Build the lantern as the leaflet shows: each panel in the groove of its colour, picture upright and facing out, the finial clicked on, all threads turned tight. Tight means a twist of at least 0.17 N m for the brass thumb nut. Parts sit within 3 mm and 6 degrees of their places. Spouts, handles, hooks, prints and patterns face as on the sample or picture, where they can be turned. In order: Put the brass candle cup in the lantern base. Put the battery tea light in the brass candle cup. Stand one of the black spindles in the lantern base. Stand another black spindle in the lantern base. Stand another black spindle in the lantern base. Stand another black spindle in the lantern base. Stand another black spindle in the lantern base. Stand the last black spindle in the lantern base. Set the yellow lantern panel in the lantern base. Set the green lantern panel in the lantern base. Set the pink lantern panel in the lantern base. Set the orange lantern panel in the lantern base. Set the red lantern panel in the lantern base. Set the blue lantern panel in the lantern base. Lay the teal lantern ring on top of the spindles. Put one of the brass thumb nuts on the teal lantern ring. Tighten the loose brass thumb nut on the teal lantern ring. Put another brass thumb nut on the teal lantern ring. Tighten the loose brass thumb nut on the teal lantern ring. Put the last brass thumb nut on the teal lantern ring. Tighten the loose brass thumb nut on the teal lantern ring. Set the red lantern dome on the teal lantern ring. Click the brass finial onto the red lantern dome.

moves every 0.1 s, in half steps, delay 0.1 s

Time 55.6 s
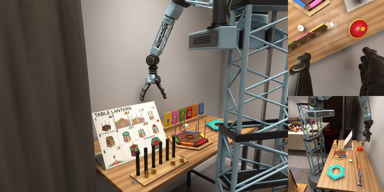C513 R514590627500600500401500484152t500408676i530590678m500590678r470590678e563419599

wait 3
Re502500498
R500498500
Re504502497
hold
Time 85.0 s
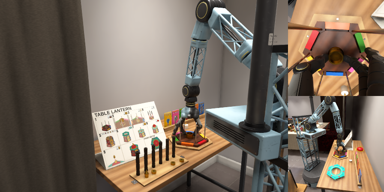C513 R570635559500600500406500535041t500466676i530596676m500531678r470596676e584455527

R500512500
R500508500
R500498500
hold
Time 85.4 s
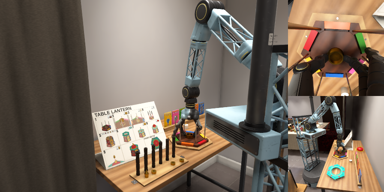C513 R570637559500600500406500535041t500466676i530596676m500530677r470596676e584457528

hold
hold
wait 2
R500500498t500511497i500499500r500499500
R500502498t500505499m500492498
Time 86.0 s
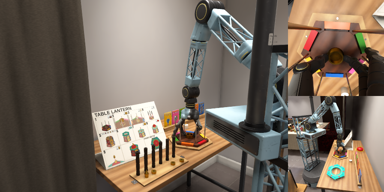C513 R570637559500600500406500535041t500466676i530595676m500531678r470595676e584457528

Rt500499500i500501500m500500501r500501500
Ri500501500m500501500r500501500
Rt500499500
Rt500499500m500501500
Rt500498500m500501500
Rt500494500i500503498m500506500r500503498
Rt500493500i500515491m500507500r500515491
Rt500496500i500521487r500517490
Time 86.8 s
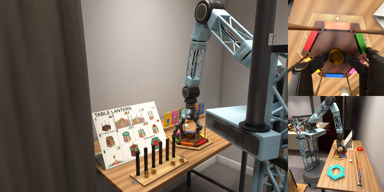C513 R570637559500600500406500535051t500461676i530597676m500535678r470597675e584457528

Ri500519488m500502500r500516490
R502490500i500514490r500515490
R502474500i500510492r500512491
R500452500r500509493
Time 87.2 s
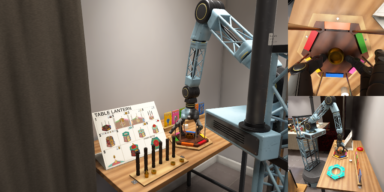C513 R570636559500600500406500535057t500459676i530619662m500539678r470618663e584457528

R500432500r500505496
R500422500i500502498
R500418500
R500420500
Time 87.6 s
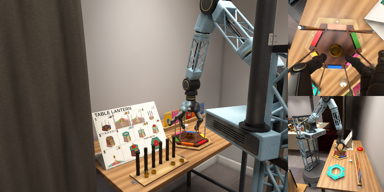C513 R570623559500600501406500535057t500459676i530624657m500539678r470624658e587448520

R500420500
R500430500
R500444500
R501458510498494500500t500503500m500497500
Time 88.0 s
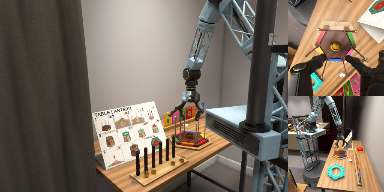C513 R570608559500600501406500535057t500459676i530624657m500539678r470624658e593438509

R503460527498486500500i500499501m500495499
R508466551500472500500t500501500i500501500m500499500
R510476578500460500500t500501500m500498500
R512492598500448500500m500501500
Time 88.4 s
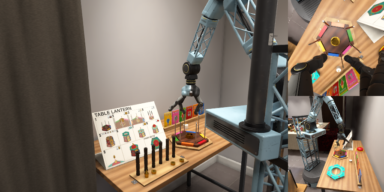C513 R571600565500600500402500522052t500460676i530625657m500536678r470623658e597435506

R512504612500442500500
R515512615500440500500e527546572
R515514615500440500500
R513522615502440500500
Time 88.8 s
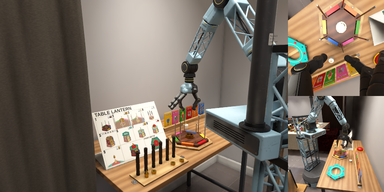C513 R573601588500600499402500482053t500461676i530625656m500537678r470623658e603442519

R514534611502440500500
R512554598502448500500
R507576584502456500500
R505592559502468500500
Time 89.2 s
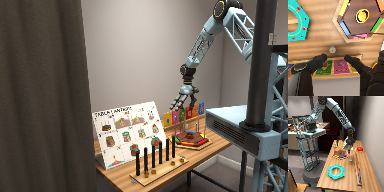C513 R575609609500600499416500446053t500461676i530625656m500537678r470623658e609455534

R504600535502480500500
R502588514
R499566504
R498538500
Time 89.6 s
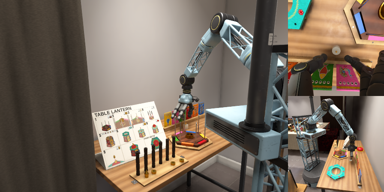C513 R576627616500600499424500435053t500461676i530625657m500537678r470623658e610470547

R500516498
hold
hold
R500500500
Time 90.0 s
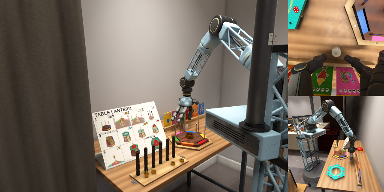C513 R576631616500600500423500436053t500461676i530625656m500537678r470623658e609473548

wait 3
R498514500
R496528499
R496540499
R498538500t500501500m500499500
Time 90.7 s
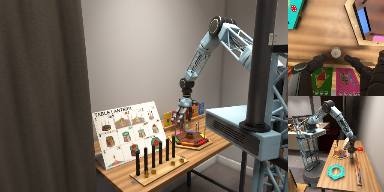C513 R576633615500600500423500436053t500461676i530625656m500537678r470623658e609475550

R498536498t500505500m500496500
R498532500t500508500m500492500
R498520500t500511500m500490500
Rt500511500m500489500
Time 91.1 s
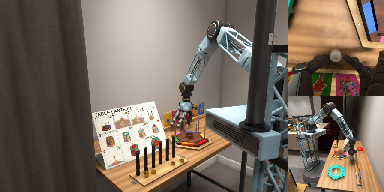C513 R575641616500600500423500436046t500464676i530625656m500533678r470623658e607480552

Rt500502500i500499501m500497500
Rt500505499i500495504m500492498r500498502
Rt500508497i500493506m500487495r500494505
Ri500493506m500487495r500490508
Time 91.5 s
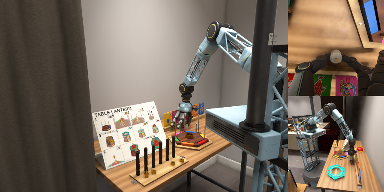C513 R575642615500600500423500436034t500470676i530624658m500528678r470623658e607481553

Rt500510497i500492506m500486496r500491507
Ri500492506r500492506
Ri500492506r500492505
Ri500492505r500492505
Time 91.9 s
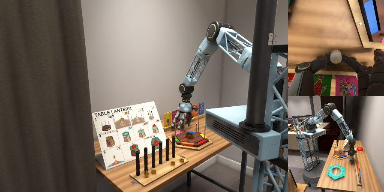C513 R575642615500600500423500436032t500471675i530614665m500526677r470613666e607481553

Ri500492505r500493504
R500492500i500492505r500492504
R500482500i500492505r500493504
R500468500i500493504r500493503
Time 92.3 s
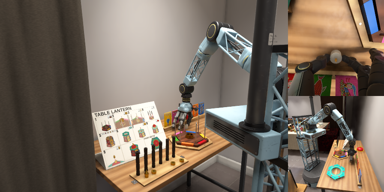C513 R575641615500600500423500436032t500471675i530605671m500526677r470604672e607480552

R500460500i500496502r500494503
R500444500
R502422500i500499500r500497501e510448469
R502402496e511436459
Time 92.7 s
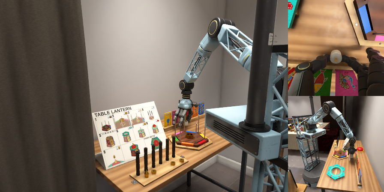C513 R575634615500600500423500436032t500471675i530599675m500526677r470596676e609475549

R501390492500500502500i500498501e514430451
R497392477i500497501e513426445
R495398457e510424439
R493416432e506424434
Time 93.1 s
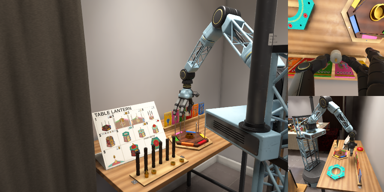C513 R575613614499600501423500436032t500471675i530597675m500526677r470594676e611461540

R491436410e503428430
R489460396
R488478388
R487490385
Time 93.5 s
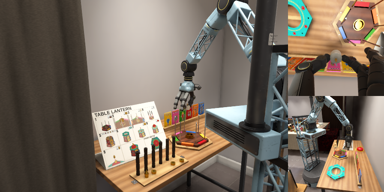C513 R573599597499600501423500436032t500471675i530595676m500526677r470595676e612446526

R488494386
R488498388
R488502390
R490512404
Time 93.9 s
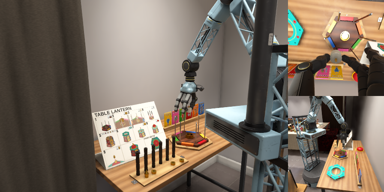C513 R571598574499600501423500436032t500471675i530595676m500526677r470595676e610437514

R493520429
R497530459
R498536484
R499548496
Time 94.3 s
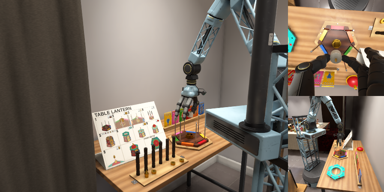C513 R570601559499600501423500436032t500471675i530595676m500526677r470595676e607434509

R500566500
R500582500
R500588500
R500578500
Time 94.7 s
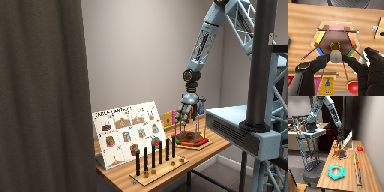C513 R570614559499600500423499436032t500471675i530595676m500526677r470595676e603441518

R500560498
R502536500
hold
R500502500
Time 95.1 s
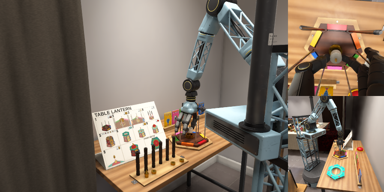C513 R570627559499600500423499436032t500471675i530595676m500526677r470595676e597449526

hold
R500500500
hold
hold
hold
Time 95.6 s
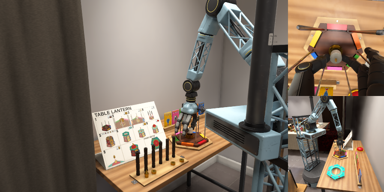C513 R570627559499600500423499436032t500471675i530595676m500526677r470595676e597450526

R500506500
R502512502
R502516502
R500512502
R500508500
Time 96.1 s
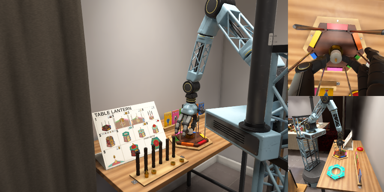C513 R570629559499600500423499436032t500471675i530595676m500526677r470595676e596451528

hold
hold
hold
hold
R500502500
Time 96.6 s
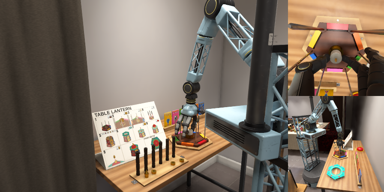C513 R570630559499600500423499436032t500471675i530595676m500526677r470595676e596452528

R500504500
R500508500
R500510500
R500512500
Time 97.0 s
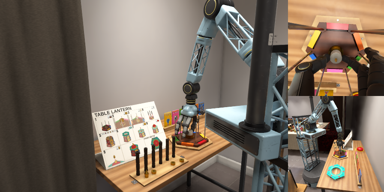C513 R570631559499600500423499436032t500471675i530595676m500526677r470595676e595453529

R500512500
R500512500
R500512500
R500512500
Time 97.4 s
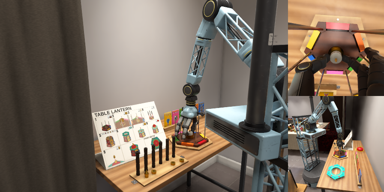C513 R570634559499600500423499436032t500471675i530595676m500526677r470595676e594454530

R500500500
hold
hold
hold
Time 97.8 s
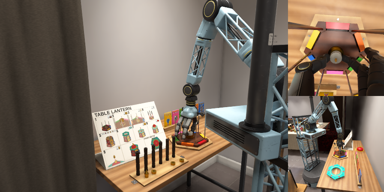C513 R570634559499600500423499436032t500471675i530595676m500526677r470595676e594455530

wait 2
Rt500506499m500492498
R500502500t500501500m500498500
Rt500499500m500501500
hold
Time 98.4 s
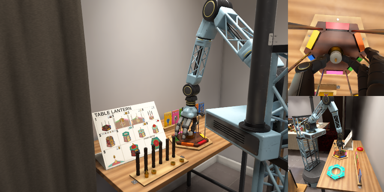C513 R570634559499600500423499436033t500470676i530595676m500526677r470595676e594455530

Rt500499500m500501500
Rm500501500
Rt500496500m500504500
Rt500494499i500513493m500506500r500513493
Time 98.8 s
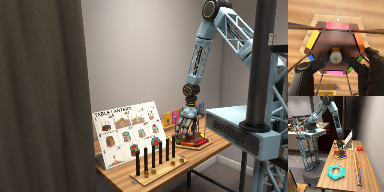C513 R570634559499600500423499436036t500469676i530595676m500529677r470595676e594455530

Rt500495500i500520489m500506501r500520489
Ri500522486m500503501
R500490500i500517488r500515490
R500472500i500511491r500512491
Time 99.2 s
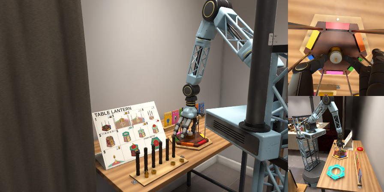C513 R570634559499600500423499436047t500464676i530615665m500534678r470613666e594455530

R500450500i500507494r500510492
R502432500
R502420500i500502498
R500416500
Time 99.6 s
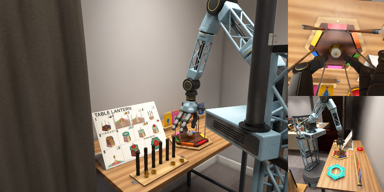C513 R570623559499600500423500436047t500464676i530623658m500534678r470623658e598449525

R500418500r500501499
R500420500
R500432498
R500448498500504500500
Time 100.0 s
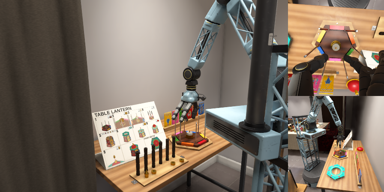C513 R570607559499600501423500436047t500464676i530624657m500534678r470624657e606438515

R494466487498512500500t500503500m500496500
R481478473498524500500t500505500m500494500
R466488447498536498500
R451498427500544498500t500505500m500495500
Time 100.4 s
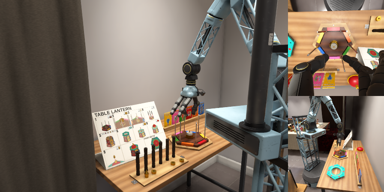C513 R568600555499600500417499445040t500466676i530624657m500530678r470625657e607433507

R443508412500548500500t500501500m500499500
R443514410500548500500t500503499i500499501m500494498r500499501
R447516412500546500500t500502500i500501500m500499500r500501500
R444516414500544500500i500500501m500497499r500500501
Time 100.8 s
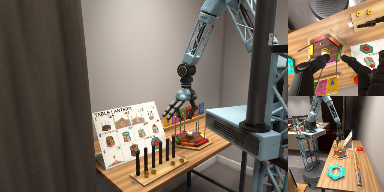C513 R557602538500600501403500475033t500470675i530624657m500526678r470624657e596431499

R444516416498542500500t500505499i500496504m500493498r500495504e453502472
R444518414498542500500t500501500i500499500m500501500r500499500e462504481
R444518414500544500500e464506483
R446516414500544502500t500499501i500504496e457504476
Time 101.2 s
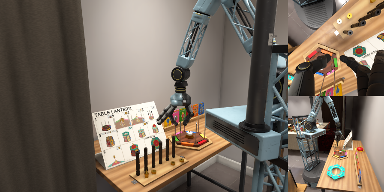C513 R546605521501600500400501505027t500472675i530621660m500523677r470622659e586431492

R450514419500540502500i500503497m500502501r500502499e452504468
R460512436498532502500i500503497e458504468
R472510454498522500500i500503497e469506476
R485506476498514500500i500503497
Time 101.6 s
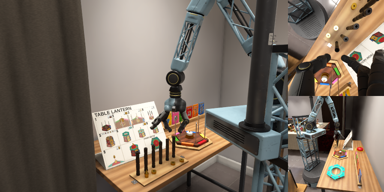C513 R537608507500600500405500530031t500471676i530619662m500526678r470625656e576432486

R495502489i500503497
Ri500503497
Ri500503497
R500500500
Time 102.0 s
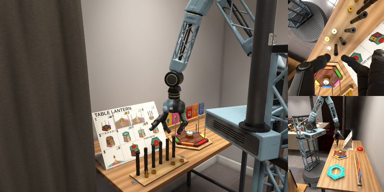C513 R536608504501600500406501534031t500471676i530617664m500526678r470625657e574432484

Ri500505496
hold
hold
R500514502502500500500i500505496
R502528502i500504496
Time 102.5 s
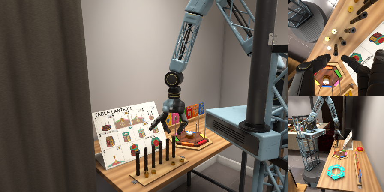C513 R535609504500600500406501534031t500471676i530620661m500526678r470625657e574432484

R500540502
R500540502t500502500i500503497m500498500
R500538500t500505500m500495500
R500532498t500505500m500495500
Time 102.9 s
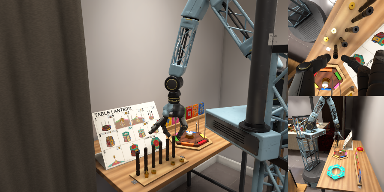C513 R535615505500600500406500534031t500472676i530620661m500526678r470625657e568436487

R500520500t500505500m500495500
R502508500t500505500m500495500
Rt500505500m500495500
Rt500505500m500495500
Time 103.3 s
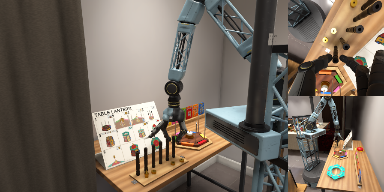C513 R535620505500600500406500534020t500477676i530621661m500520678r470625657e564440489

Rt500505500m500495500
Rt500502499m500496498
Rt500507497i500501499m500488495r500497502
Rt500511495i500497502m500481492r500493506
